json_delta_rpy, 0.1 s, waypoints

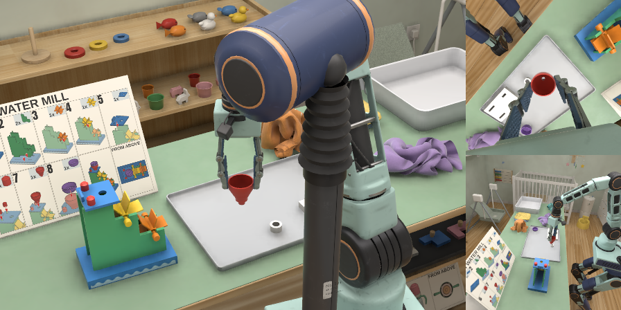R 444 101 166, 0 -1 -100, 35 94 -1, 55. Base. Camera -823 464 1070, 81 -22 -54, -29 -96 -3

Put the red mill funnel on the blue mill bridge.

{"arm": {"position": {"x": 2.2, "y": 113.4, "z": 47.0}, "rotation": {"roll": 0.4, "pitch": -0.4, "yaw": 0.9}, "grip": 0.33}, "base": {"forward": -0.5, "left": 0.0, "turn_left": 0.0}}
